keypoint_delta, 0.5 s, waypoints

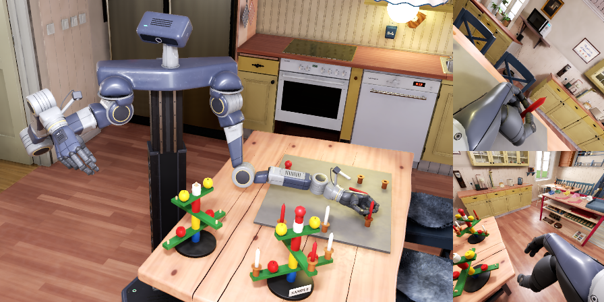R -370 701 1224, 56 82 15, 25 0 -97, 46, tips 15 16 125, 23 77 126, 6 78 126, -10 40 66, -21 39 59. L 584 993 1437, 33 19 -93, -94 -4 -34, 1, tips 17 -34 106, 18 -57 107, 7 -44 68, -10 -41 61, -21 -40 55. Base. Camera 1063, 2 46 89, 100 -4 0

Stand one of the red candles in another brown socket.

R501500501498500503500500494t500500500m500500500r500501499l500501499 L500506500504500502496500498t500498500i500503499m500500499r500500500l500500500 B499500500
